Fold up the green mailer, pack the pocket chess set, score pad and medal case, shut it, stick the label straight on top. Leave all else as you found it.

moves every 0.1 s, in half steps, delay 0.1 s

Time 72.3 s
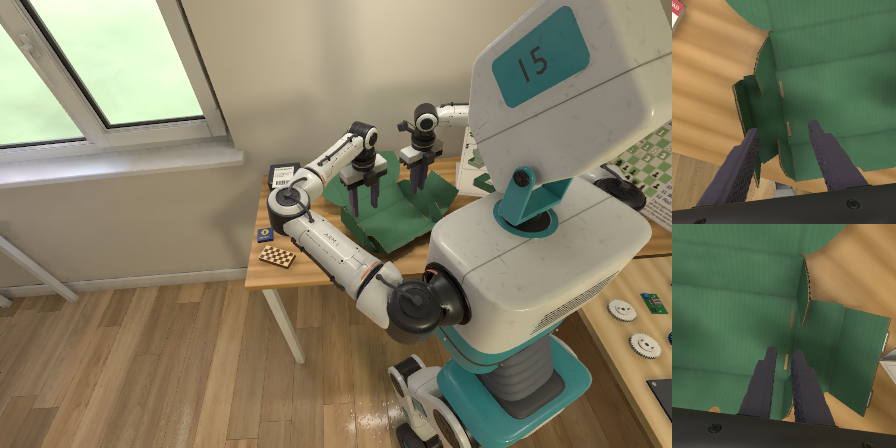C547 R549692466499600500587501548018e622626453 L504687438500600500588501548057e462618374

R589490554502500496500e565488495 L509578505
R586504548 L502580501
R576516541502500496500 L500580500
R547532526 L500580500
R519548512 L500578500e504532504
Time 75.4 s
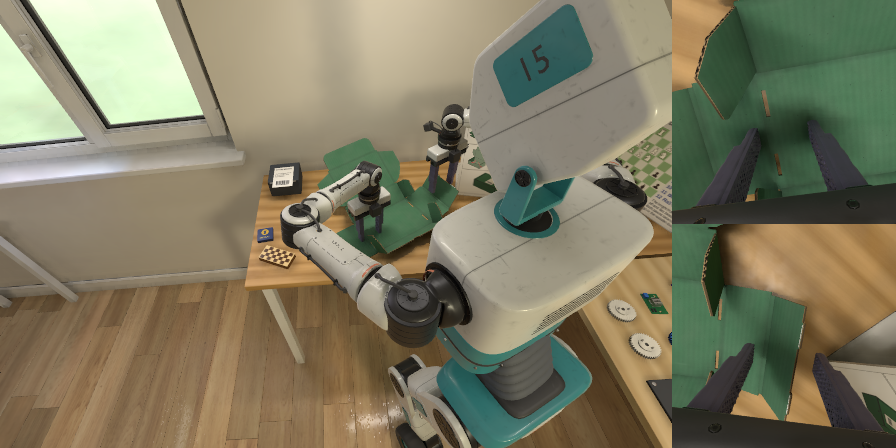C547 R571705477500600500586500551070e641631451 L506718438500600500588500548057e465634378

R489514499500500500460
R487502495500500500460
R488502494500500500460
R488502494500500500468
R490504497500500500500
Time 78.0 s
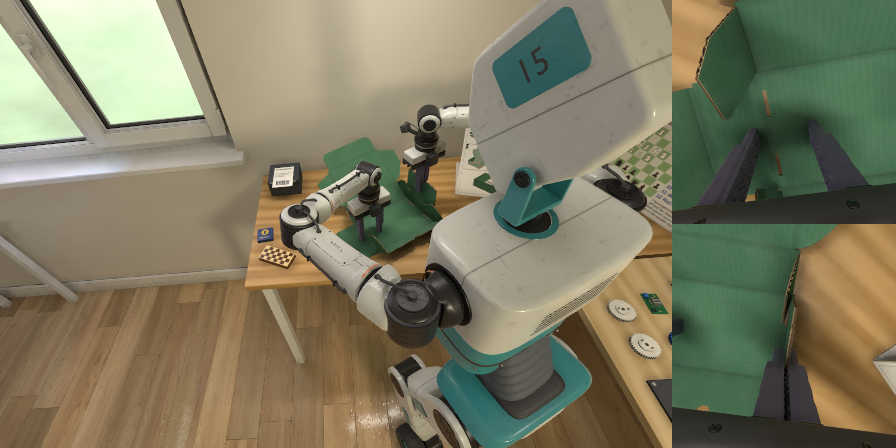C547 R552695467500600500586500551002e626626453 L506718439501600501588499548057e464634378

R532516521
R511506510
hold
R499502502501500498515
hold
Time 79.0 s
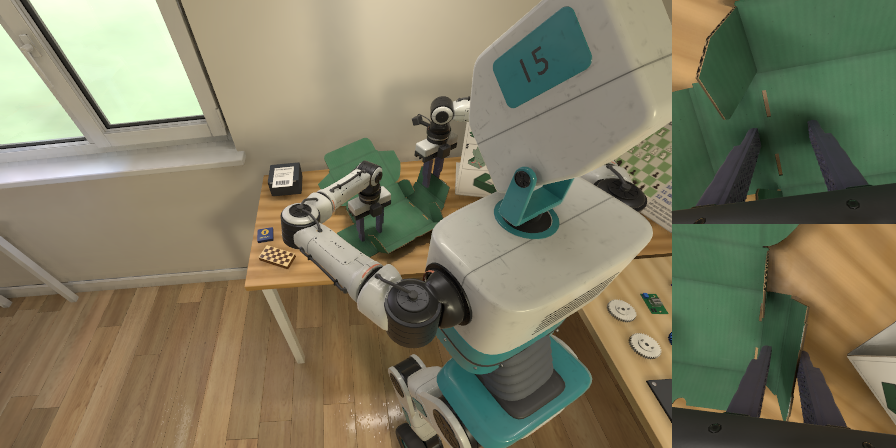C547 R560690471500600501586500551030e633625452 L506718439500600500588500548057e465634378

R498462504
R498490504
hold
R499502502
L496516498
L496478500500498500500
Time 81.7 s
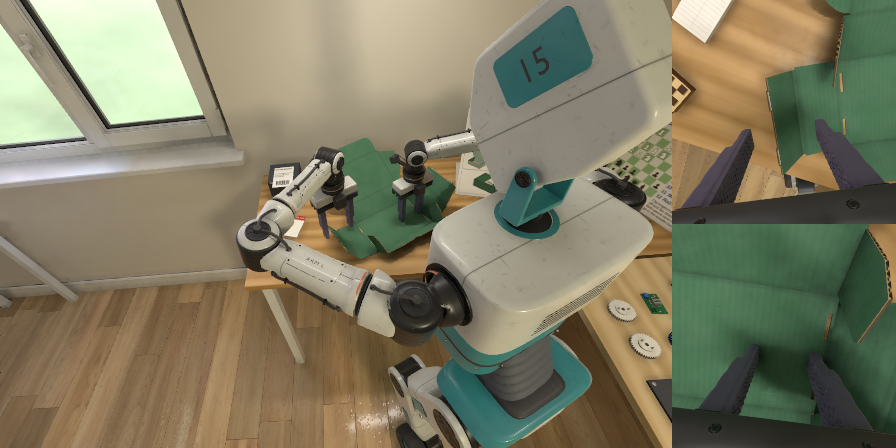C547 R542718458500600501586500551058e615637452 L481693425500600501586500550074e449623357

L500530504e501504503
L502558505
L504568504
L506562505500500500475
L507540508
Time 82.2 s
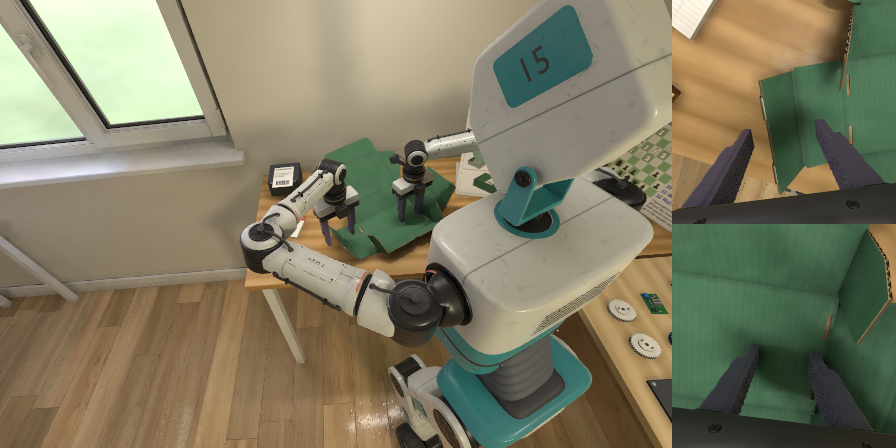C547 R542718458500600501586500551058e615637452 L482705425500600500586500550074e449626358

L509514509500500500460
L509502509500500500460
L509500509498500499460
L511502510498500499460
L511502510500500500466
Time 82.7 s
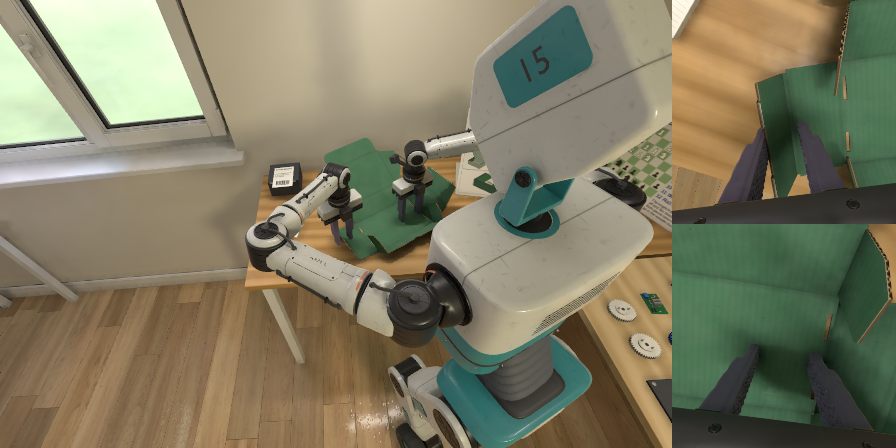C547 R542718458500600501586500551058e615637452 L485708427500600500586500550034e451629361

L505502507
hold
hold
hold
hold
hold
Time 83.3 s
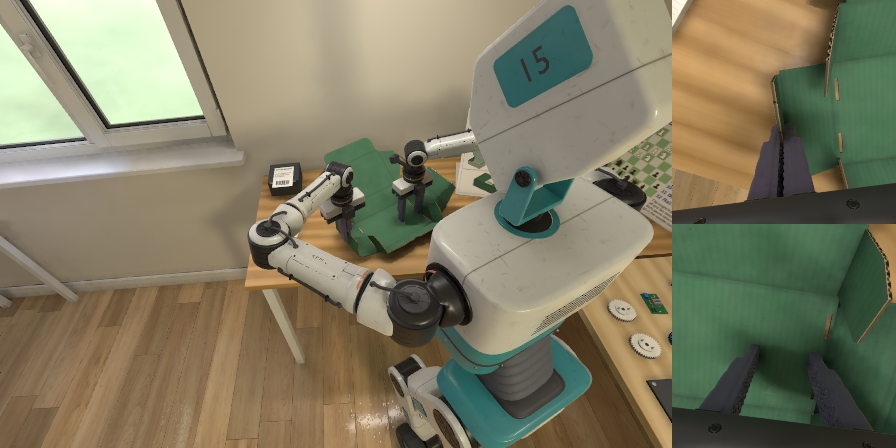C547 R542718458500600501586500551058e615637452 L486708428501600501586499550002e451629362

L503484504
L512466508
L518460513
L520464514
L525466517e518476522
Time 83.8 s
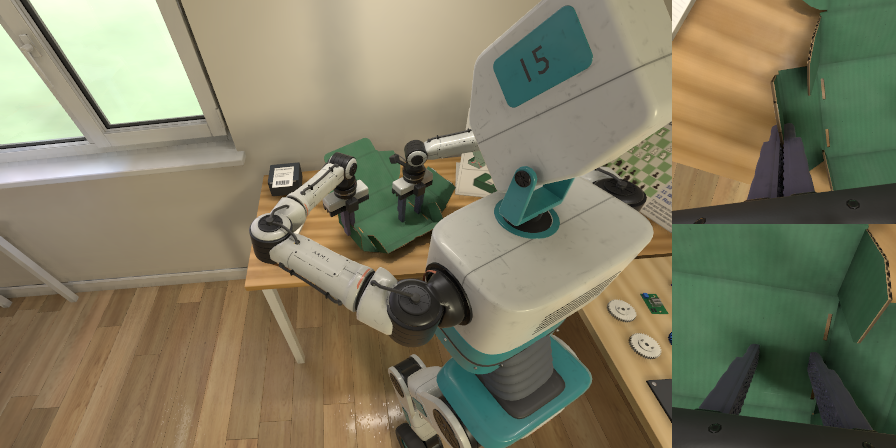C547 R542718458500600500586500551058e615637452 L490701430501600501586499550002e453627364

L529468519
L532474521
L536478523
L538484526
L540492527
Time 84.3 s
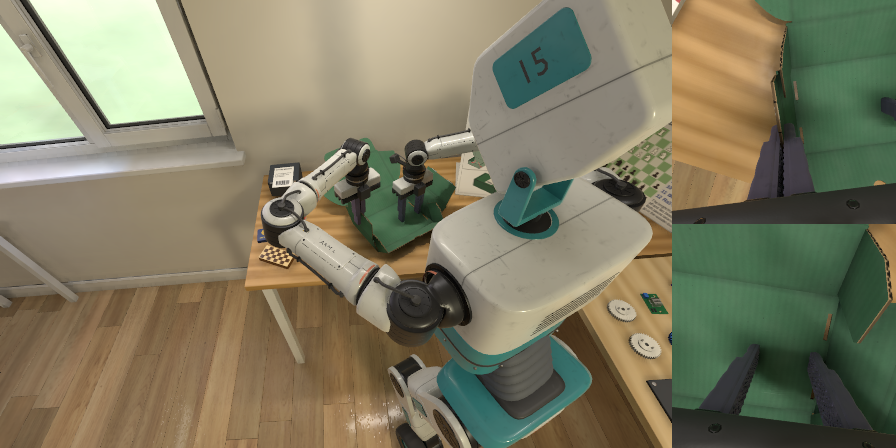C547 R542718458499600500586500551058e616637452 L499695435500600500586500551002e458623371

L542494528
L538498526
L527500518
L506498505
L471492486
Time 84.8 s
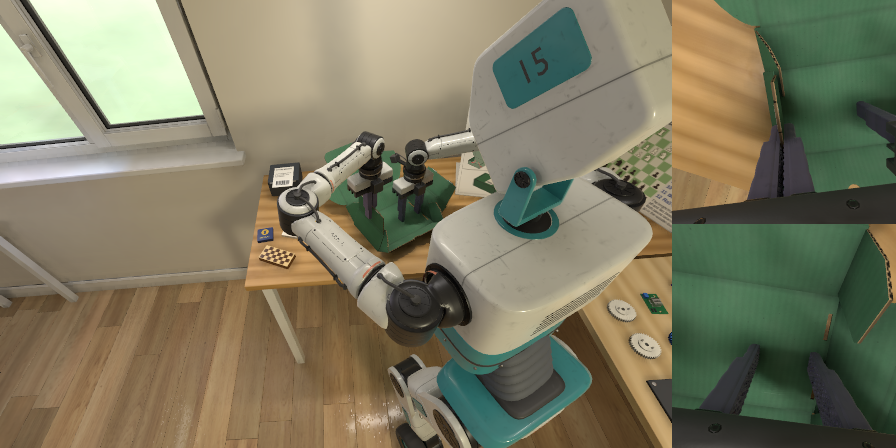C547 R542718458499600500586501551058e616637452 L507695440498600499586502550002e466623378

L442490468e453492451
L433502464e451498446
L444516469500500500513e464504457
L466516483e482502478
hold
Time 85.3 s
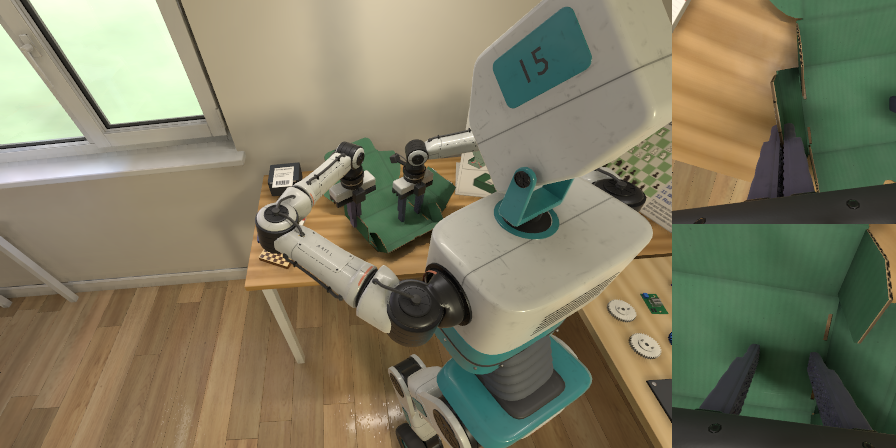C547 R542718458500600500586500551058e616637452 L493697432501600501586499550012e455624367

R503528499
L500504500497500501515
L497504501
L497498501
L499472502
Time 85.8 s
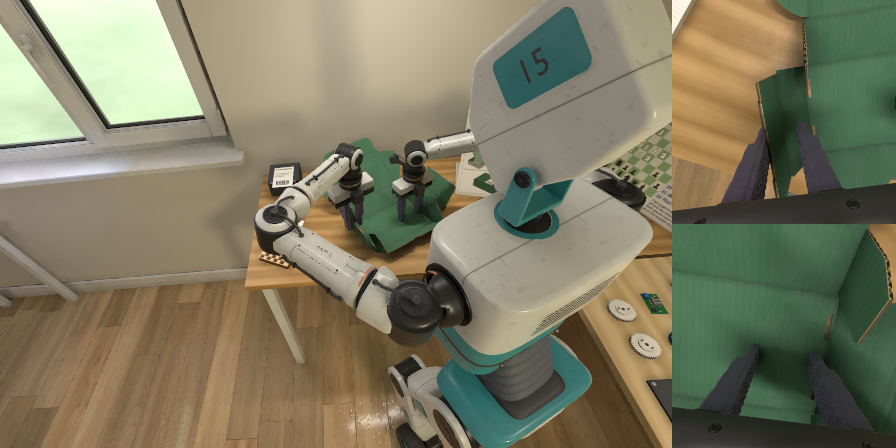C547 R542718458500600501586500551058e615637452 L493697432500600500586500550030e455623367

L498442504
L498430504
L499434502
L499460502
hold
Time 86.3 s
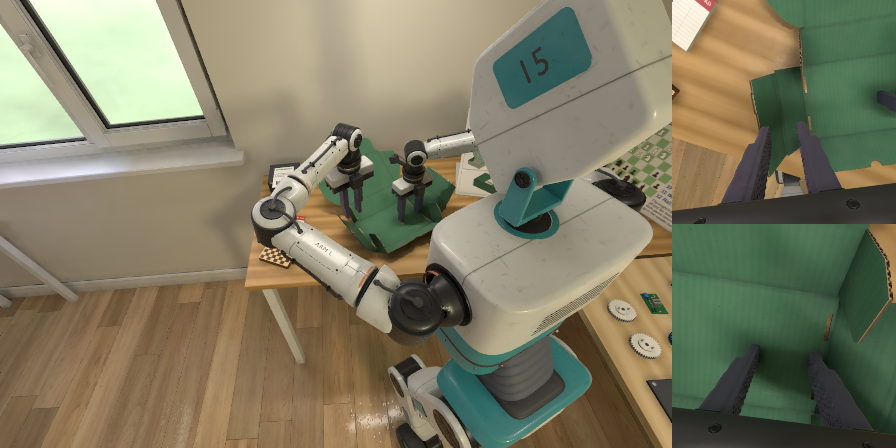C547 R542718458500600501586500551058e615637452 L493681432500600500586500550030e456618366

hold
hold
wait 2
L500504504
L500506504
hold
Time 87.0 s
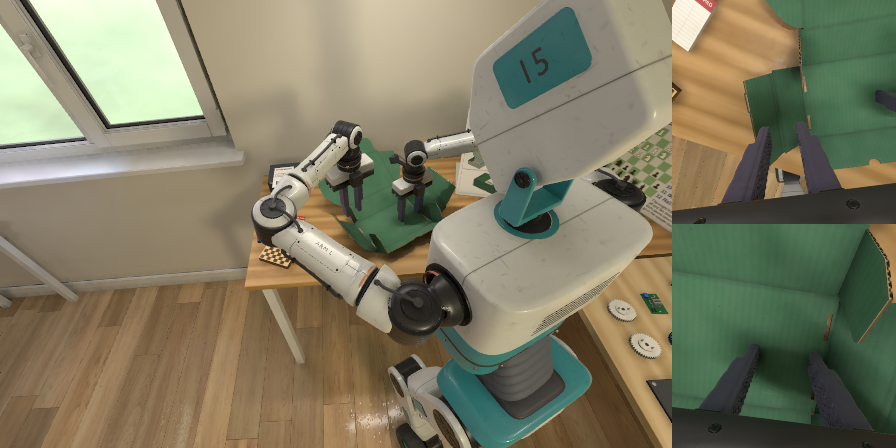C547 R542718458500600501586500551058e615637452 L493681432500600500586500550030e456617367

hold
hold
R504482500
R509438505498500499479
R521406520
R537406532500500500461e539450502 L508498502500500500515
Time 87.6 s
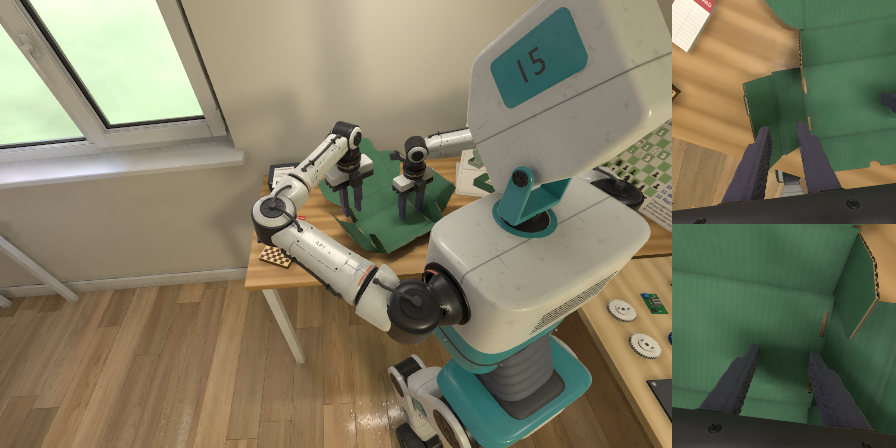C547 R543709459500600500586500551058e618632453 L493681432500600500586500550030e456617367

R536418543502500501500e538456501 L542502519
R525430553502500501467e521466499 L578508537500500500528
R499458564507500504500e494480499 L589518541
R471482575512500506495e476492499 L577528534e553506551
R455494580516500508500e465498498 L547542522
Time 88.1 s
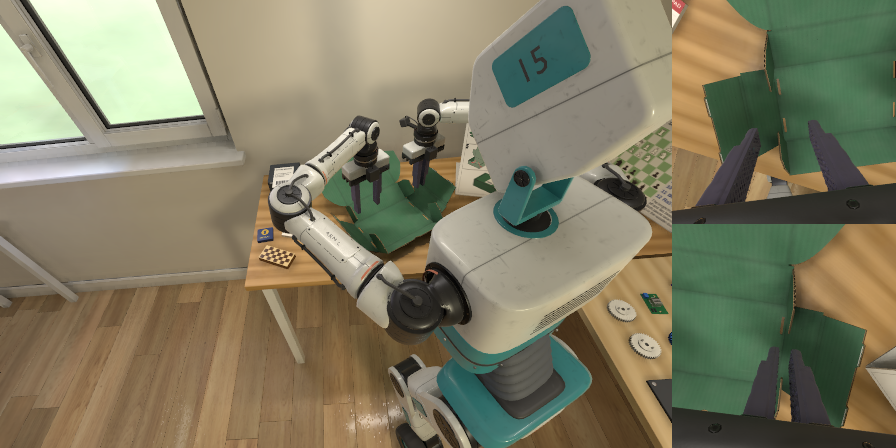C547 R549692472498600503586500551013e623624453 L507683438500600499586500550058e465617376

R450496582516500508494e460500495 L523556512
R449498584515500510500e451504495 L507570504
R451498578515500510500 L501574503
R470500550511500505500 L500576500
R489500517 L500576500
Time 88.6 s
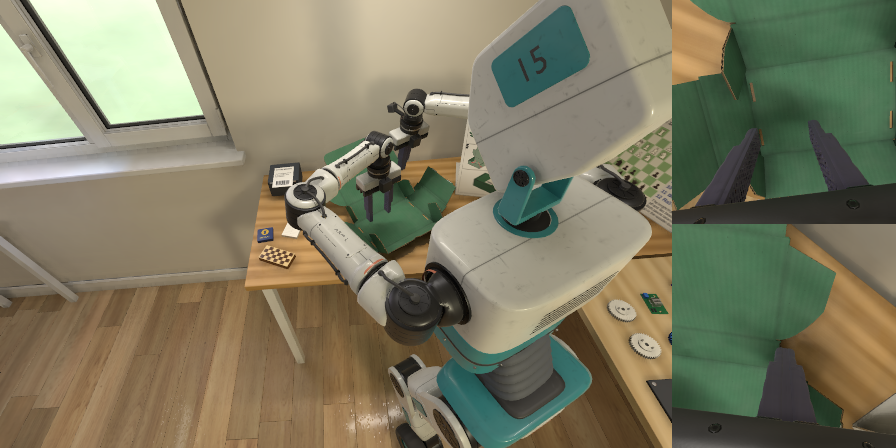C547 R536690494490598515586500551000e611625451 L513699442500600499586500550058e469624382

L500576500
L500572500
L500554500e504522502
L500534500
L500524500
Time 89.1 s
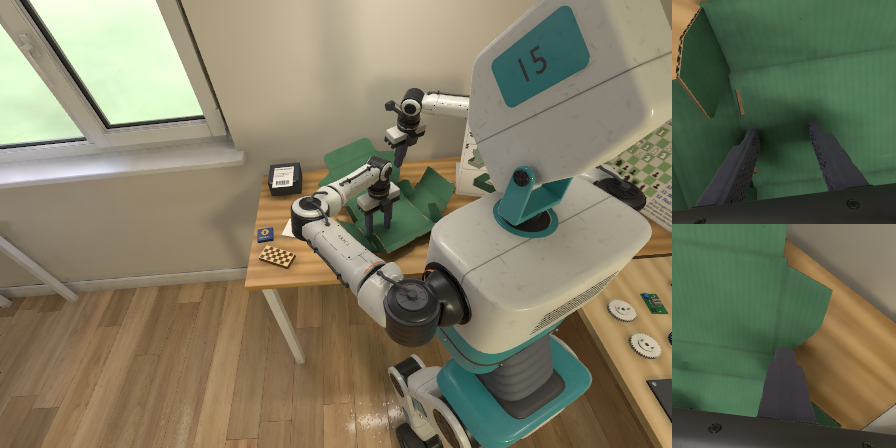C547 R535690496490598517586500551000e609625451 L514718441500600499586500550058e470634383

L500532500
L498534499
R498506504500500500500
hold
hold
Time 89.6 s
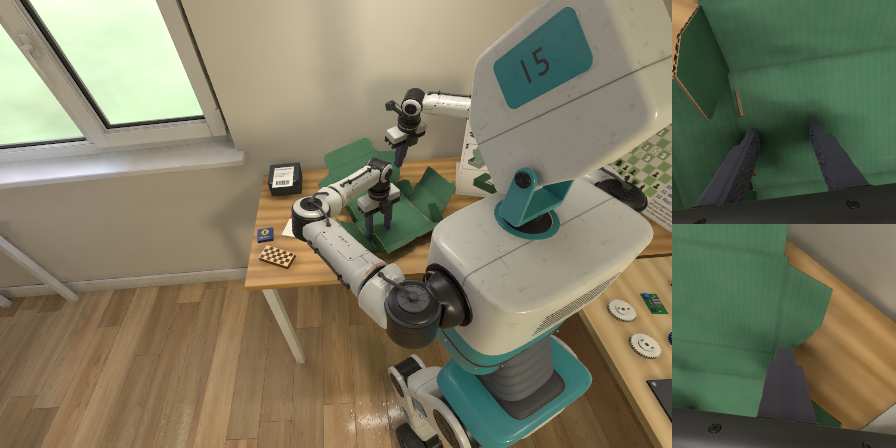C547 R535690495489598518586500551000e610625451 L514718442500600500586500550058e470634383

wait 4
R498504504
hold
hold
R496524503
R496546504
R496554504
R496552504
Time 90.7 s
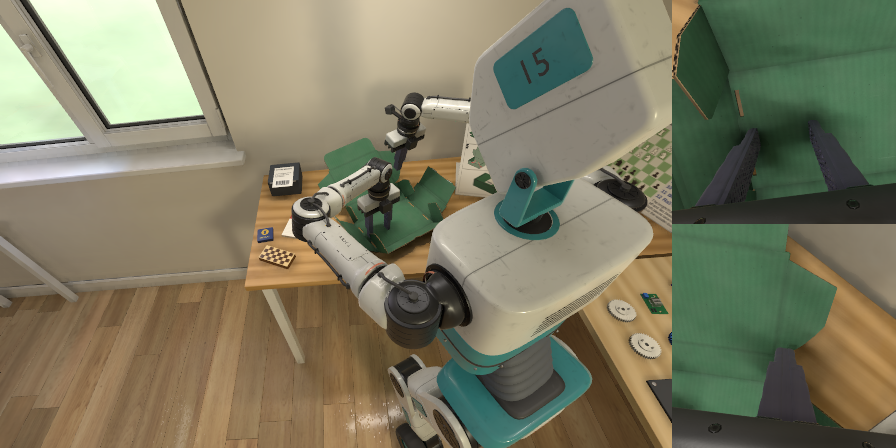C547 R535694495490598518586500551000e609628451 L514718442500600500586500550058e470634383

R498552504
R499546502e500514500
R505522491
R511494479
R516482472502500501500
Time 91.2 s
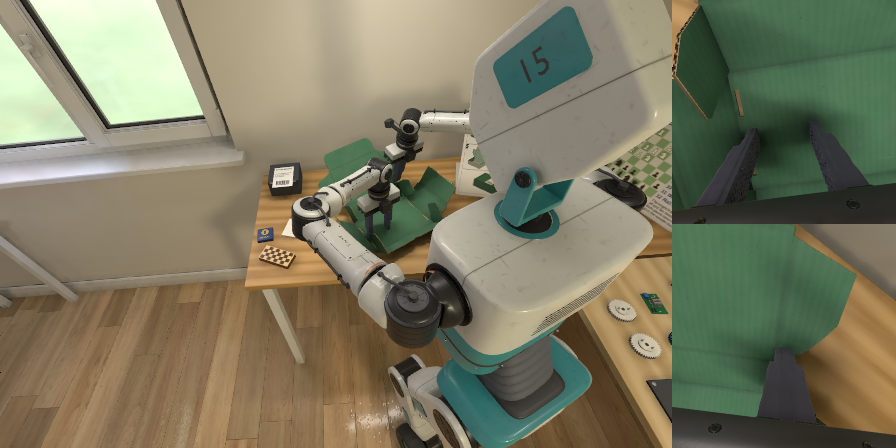C547 R534705494489598518586500551000e609632451 L514718442500600500586500550058e470634383

R515480470
R519486467500500500500
R521492463500500500500
R522500462500500500500
R522506462500500500500
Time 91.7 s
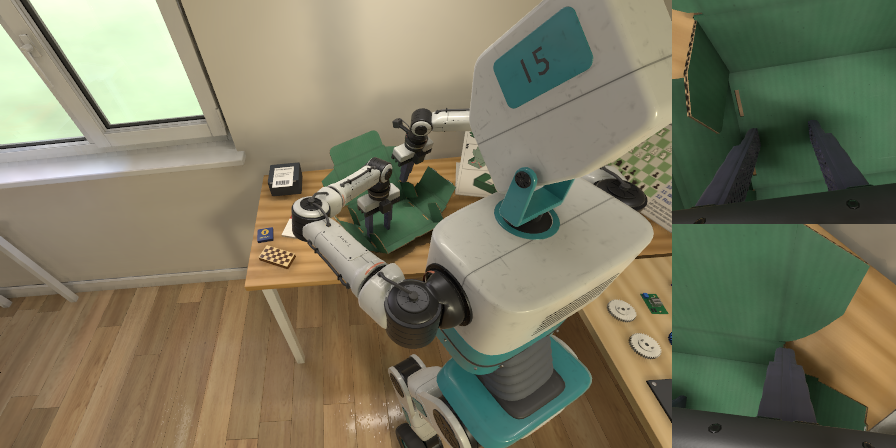C547 R540699485488597521586500551000e620629453 L514718442500600500586500550058e470634383

R522512462e531496500
R521516463e525494499
R519522467
R517526471
R516528477
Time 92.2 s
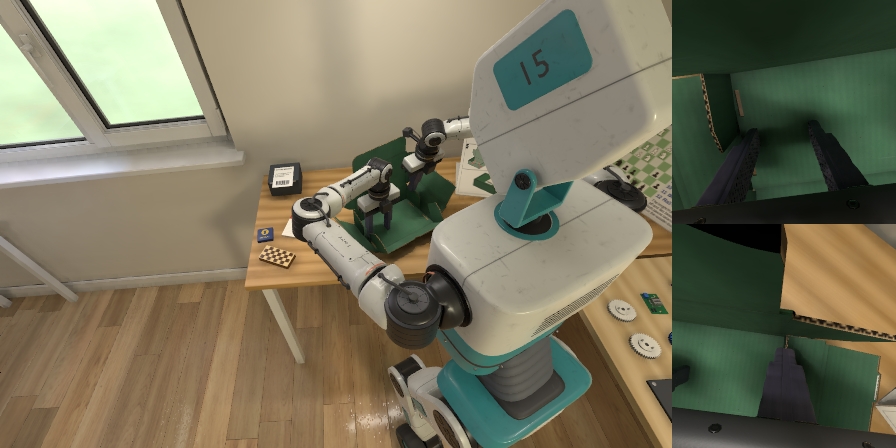C547 R545701475487597522586500551000e628628453 L514718442500600500586500550058e470634383

R514532480
R510530489
hold
hold
hold
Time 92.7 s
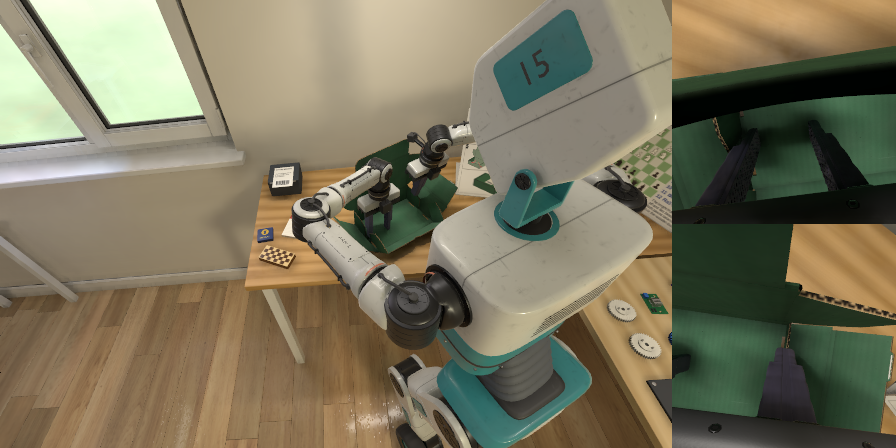C547 R547703471486596523586500551000e631629453 L514718442500600500587500550058e470634383

R503528499 L499518502
R500528500 L498496499500500500491
L502456492
R501528503 L504414484500500500460e484448487
L499400470498500499462e477440479
L495408457498500499471e469446469
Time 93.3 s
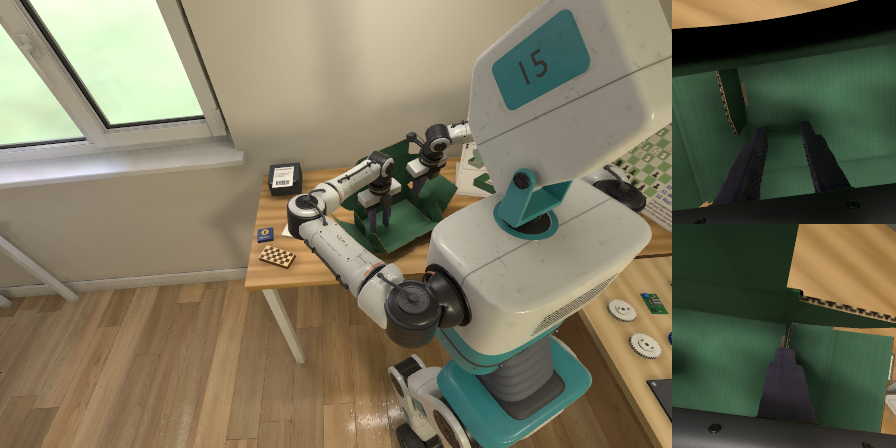C547 R547703471487597522586500551000e630628453 L514708439500600501587500550029e468629381

L487436437
L482464428
L483492440
L489510461
L493518483
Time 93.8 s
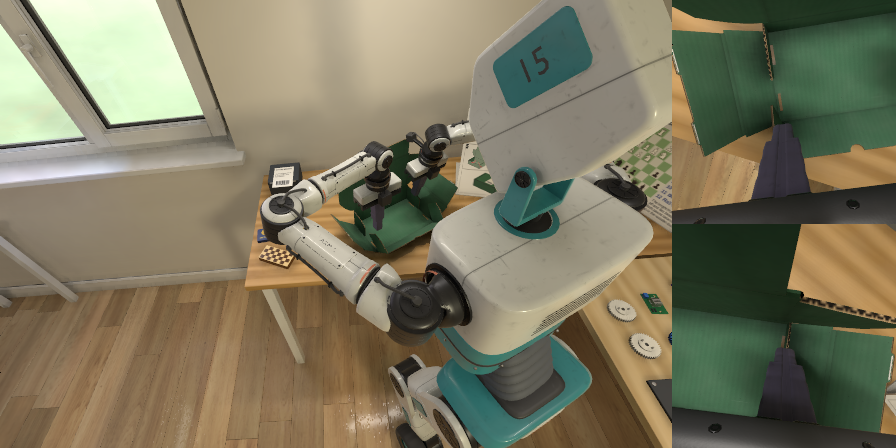C547 R547703471488597522586500551000e630628453 L511693422500600501587499550000e457621369

L496520496
L497520501
L497520505
L491516518
L483516529
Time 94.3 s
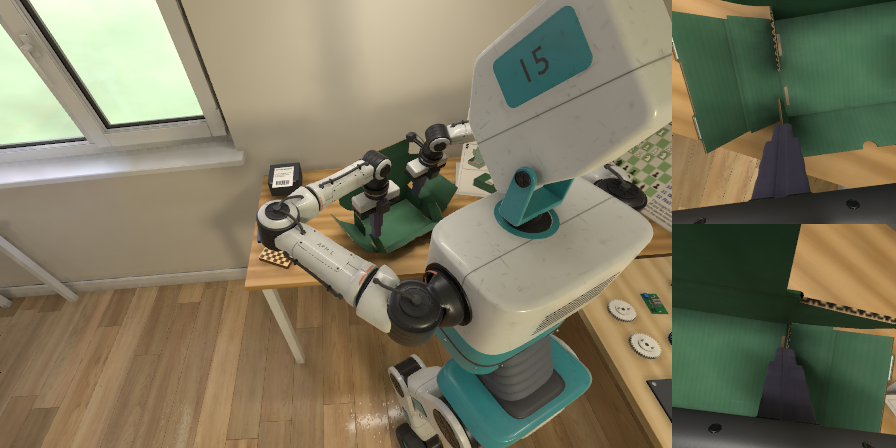C547 R547703471488597522586500551000e630628453 L510697421500600500587500550000e456622369

L479518537
L479520537
L480522539e512506515
L481524542
L486526538
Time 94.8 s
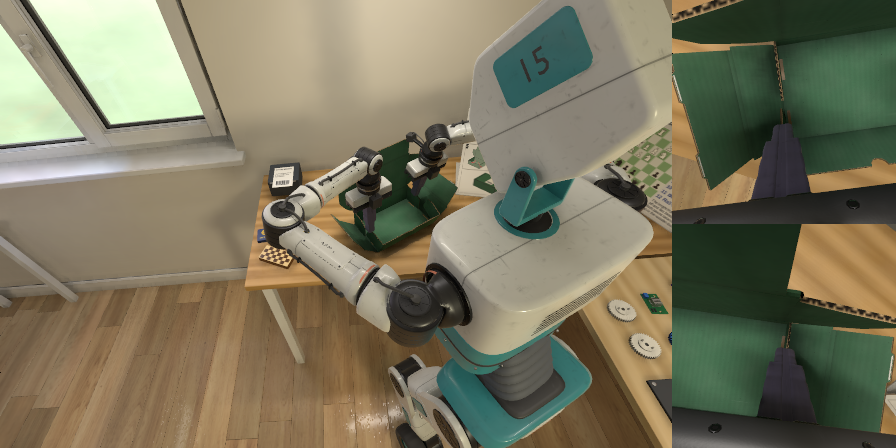C547 R547703471488597522586500551000e630628453 L505700430500600500587500550000e459624372

L491526531
L495522520
L496518512
L498518508
L499518506
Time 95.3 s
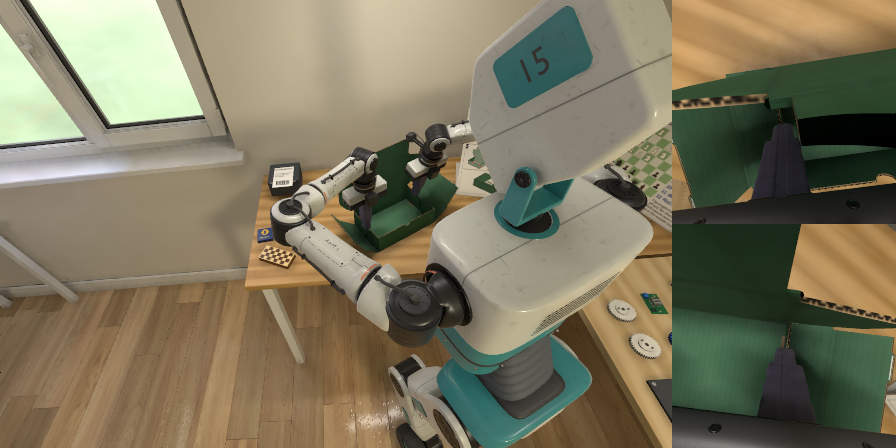C547 R547703471488597522586500551000e630628453 L503705436500600500587500550000e461627375

hold
hold
R496512503 L498518504
R496492504495500497500
R502452505488500494500
